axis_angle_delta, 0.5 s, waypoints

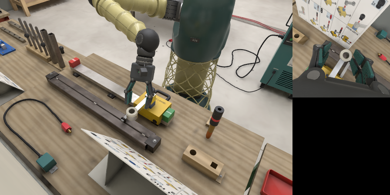R 906 -111 1061, 53 4 -84, 5 -100 -1, 68. Base. Camera 1385 93 1611, -66 -24 -71, -35 94 1

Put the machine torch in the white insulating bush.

position: -9.1 17.4 3.9; rotation: -0.02 -0.40 0.92 6.7
base: 0.0 0.0 0.0
